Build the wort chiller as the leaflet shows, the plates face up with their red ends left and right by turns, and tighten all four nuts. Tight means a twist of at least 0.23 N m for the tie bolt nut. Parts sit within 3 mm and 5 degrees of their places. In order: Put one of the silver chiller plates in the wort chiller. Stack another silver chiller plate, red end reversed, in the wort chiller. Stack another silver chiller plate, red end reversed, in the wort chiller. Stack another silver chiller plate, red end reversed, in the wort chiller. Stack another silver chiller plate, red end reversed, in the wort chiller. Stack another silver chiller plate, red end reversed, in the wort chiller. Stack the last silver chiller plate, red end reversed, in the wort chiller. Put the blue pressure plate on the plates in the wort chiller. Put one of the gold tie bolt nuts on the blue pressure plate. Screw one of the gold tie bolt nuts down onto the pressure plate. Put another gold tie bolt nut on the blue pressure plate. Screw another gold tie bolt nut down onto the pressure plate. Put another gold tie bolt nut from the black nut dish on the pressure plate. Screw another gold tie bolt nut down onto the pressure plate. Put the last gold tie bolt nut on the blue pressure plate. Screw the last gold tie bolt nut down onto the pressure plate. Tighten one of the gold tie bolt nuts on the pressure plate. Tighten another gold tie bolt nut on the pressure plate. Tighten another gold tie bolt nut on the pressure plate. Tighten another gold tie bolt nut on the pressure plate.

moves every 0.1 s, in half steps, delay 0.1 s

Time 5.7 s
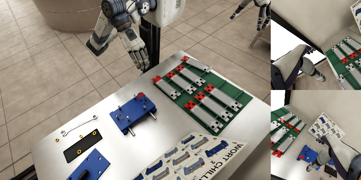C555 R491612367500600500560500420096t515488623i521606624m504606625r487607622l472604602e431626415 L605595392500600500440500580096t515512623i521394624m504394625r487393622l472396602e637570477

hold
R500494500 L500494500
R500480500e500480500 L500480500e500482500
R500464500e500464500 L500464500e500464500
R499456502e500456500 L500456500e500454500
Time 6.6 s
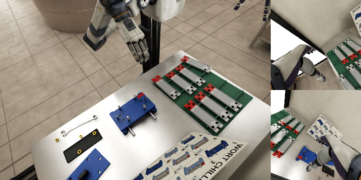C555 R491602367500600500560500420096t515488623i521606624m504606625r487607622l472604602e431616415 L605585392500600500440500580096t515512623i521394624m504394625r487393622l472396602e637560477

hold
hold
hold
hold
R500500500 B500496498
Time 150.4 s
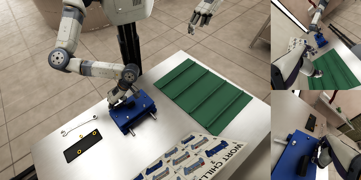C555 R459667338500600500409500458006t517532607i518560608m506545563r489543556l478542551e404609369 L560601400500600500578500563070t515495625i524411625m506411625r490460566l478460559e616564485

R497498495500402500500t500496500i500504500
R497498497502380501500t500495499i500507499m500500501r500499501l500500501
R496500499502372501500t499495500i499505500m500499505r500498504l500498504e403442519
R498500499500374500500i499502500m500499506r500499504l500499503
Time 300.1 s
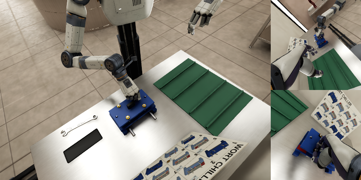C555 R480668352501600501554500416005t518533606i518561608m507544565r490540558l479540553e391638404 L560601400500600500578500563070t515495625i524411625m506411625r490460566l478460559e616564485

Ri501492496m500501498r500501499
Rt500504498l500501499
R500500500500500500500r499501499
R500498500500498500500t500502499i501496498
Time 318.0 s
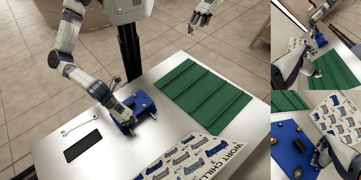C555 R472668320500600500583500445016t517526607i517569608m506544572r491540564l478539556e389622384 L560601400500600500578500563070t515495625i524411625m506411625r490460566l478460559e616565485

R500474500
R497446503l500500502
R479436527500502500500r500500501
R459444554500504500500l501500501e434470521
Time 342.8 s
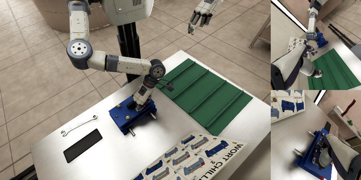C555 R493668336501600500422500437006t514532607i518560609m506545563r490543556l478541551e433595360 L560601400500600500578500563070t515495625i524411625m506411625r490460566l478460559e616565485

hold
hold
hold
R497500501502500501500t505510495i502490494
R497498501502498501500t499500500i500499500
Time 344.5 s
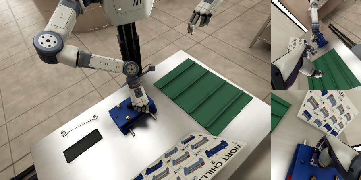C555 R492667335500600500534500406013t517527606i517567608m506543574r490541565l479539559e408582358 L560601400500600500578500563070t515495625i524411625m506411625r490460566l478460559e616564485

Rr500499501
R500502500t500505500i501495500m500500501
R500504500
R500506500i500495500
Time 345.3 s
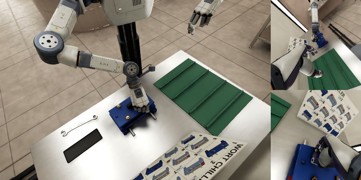C555 R492668335500600500534500406007t517530607i518560609m506543574r490540566l478538559e408583358 L560601400500600500578500563070t515495625i524411625m506411625r490460566l478460559e616564485

Rt502516492i503486490m500500497r500500497
Rt502517491i504484489m500500497r500500497l501501497
Rt501518491i503481488m500500497r500500497
Rm500500497r500500497l500500498
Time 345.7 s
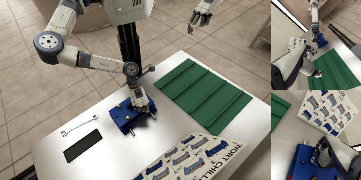C555 R492668335500600500534500406005t517532606i518560608m507543571r490540563l479540557e408583358 L560601400500600500578500563070t515495625i524411625m506411625r490460566l478460559e616564485

Rt502518490m500500497r500500497l500500498
Rm500500497r500500497l500500498
R502502501500504500500
R502502501500524500500m500500497r500501497l500501498e520506498
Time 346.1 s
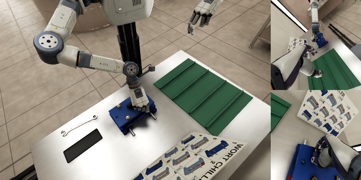C555 R492668335500600500534500406005t518532606i519560608m507543567r490540559l479540554e408583358 L560601400500600500578500563070t515495625i524411625m506411625r490460566l478460559e616564485

R502502501500548500500
R500502500500562500500m500500497l500501498
R500502500500562500500e546526500
R498504499500542500500t506518489m500501498r499501499l500501499
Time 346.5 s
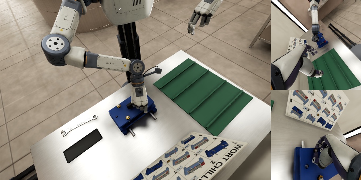C555 R493668336501600500502500400005t513533607i519560609m507543564r490541557l478541552e414586358 L560601400500600500578500563070t515495625i524411625m506411625r490460566l478460559e616564485

hold
R496504499
hold
hold
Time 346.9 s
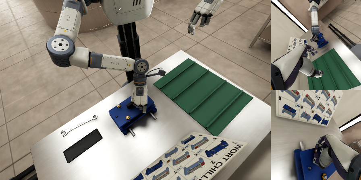C555 R493667336501600500490500400005t512533607i520560609m507544563r490542556l478542551e418588358 L560601400500600500578500563070t515495625i524411625m506411625r490460566l478460559e616564485

Rt505510495i501489494r500501500
Rt500501500i500499500r500500499
R496502499t500498500i500502500r500499500
Rt500495501i500505500r500499500
R498502499500502500500t501492501i499508499m500499503r500499502l500499501
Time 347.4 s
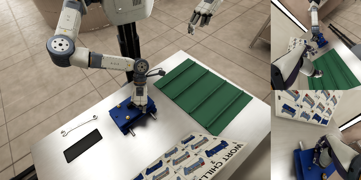C555 R492668336501600500490500401007t512531607i520561609m507544563r490541556l478542551e418588358 L560601400500600500578500563070t515495625i524411625m506411625r490460566l478460559e616564485

Rt503495500i498508499m500499506r500499504l501497503
Rt505499499m500499507r500499507l500499504
Rt505501499i498500500m500500506l500499503
Ri499498500m500500505l500500502
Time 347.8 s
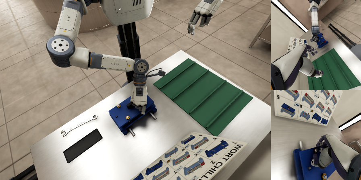C555 R492668336501600500489500401016t516526607i518570608m507543569r490540561l478540555e418588358 L560601400500600500578500563070t515495625i524411625m506411625r490460566l478460559e616564485

Rr500500502l500500503
R500484500m500501502r500500502
R500456500r500500502l501500502
R482438498500488500500r500500502e464454495
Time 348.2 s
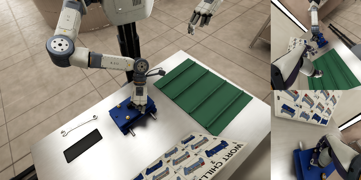C555 R492666336501600500489500401014t518527606i517568608m507543573r490540565l478540558e417588358 L560601400500600500578500563070t515495625i524411625m506411625r490460566l478460559e616564485

R447438502502468501500l501500501
R410456500501448503500l500500501
R386478503500432500500
R379500505500428500500e337464563
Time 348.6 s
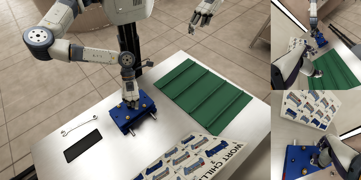C555 R480655336499600500515500401014t518527606i517568608m507544574r490540566l479539559e402578359 L560602400500600500578500563070t515495625i524411625m506411625r490460566l478460559e616564485

R383514504501428498500e359468572
R413530503501444498500
R455548502501472498500m500500501
R487556500
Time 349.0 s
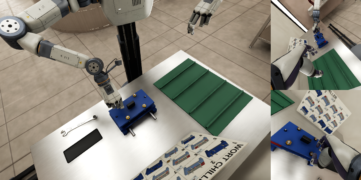C555 R460659337500600500555500417014t518527606i517568608m507544574r490540566l478539559e374572372 L559601400500600500578500563070t515495625i524411625m506411625r490460566l478460559e616565485

R501548498
R501528498500500500500
R498512499
hold
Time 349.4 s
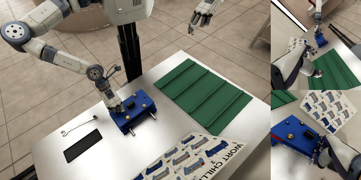C555 R459667337500600500556500417014t518527606i517568608m507544575r490540566l478539559e374577372 L560602400500600500578500563070t515495625i524411625m506411625r490460566l478460559e616565485

hold
R502502501
Rt500505500i501495500
R500504500
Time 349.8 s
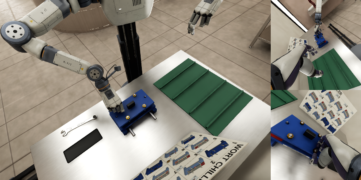C555 R459667337501600500556500417014t518527606i517567608m507544575r490540566l478539559e374577372 L560601400500600500578500563070t515495625i524411625m506411625r490460566l478460559e616564485

R500506500i501495500
Ri500495500
Rt499496500i500495500
Rt500497500i500499500
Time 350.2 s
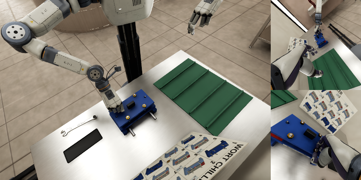C555 R459668337501600500556500417007t518531606i518561608m507544575r490540566l478539559e375578372 L560601400500600500578500563070t515495625i524411625m506411625r490460566l478460559e616564485

Rt500505497i501494496m500500498r500501499l501500499
Rt502514494i503488493m500500497r500500497l501500498
Rt502518491i503484490m500500497l501500497
R499500502i503484490m500500497r500500497
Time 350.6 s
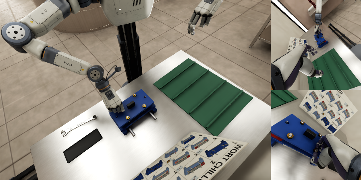C555 R459668336500600500556500417005t518532606i520559607m507544572r490540564l479540558e375578372 L560601400500600500578500563070t515495625i524411625m506411625r490460566l478460559e616564485

Rt502518491i502482489m500500497r500500497l500500498
Rt502518491m500500497r500500497l500500498
Rt503518490i504481488m500500497r500500497l500501498
Rm500500497r500500497l500501498
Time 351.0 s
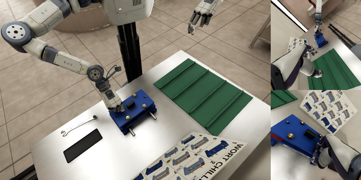C555 R459668337501600500556500417005t517532606i518560608m507544568r490540561l479540555e375578372 L560601400500600500578500563070t515495625i524411625m506411625r490460566l478460559e616564485

R498502499500508500500
R498502499499532502500m500500497r500501498l500501498e513514494
R498502499499554502500
R498502499500566500500
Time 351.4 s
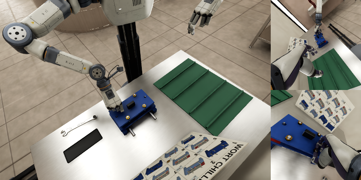C555 R459668337500600500545500410005t516532606i519560608m507544565r490540558l478541552e375579372 L560601400500600500578500563070t515495625i524411625m506411625r490460566l478460559e616565485

R498502499500560500500m500501498r500501499l500501499e530524485
R498502499500538500500
hold
Rt506518490r499501499
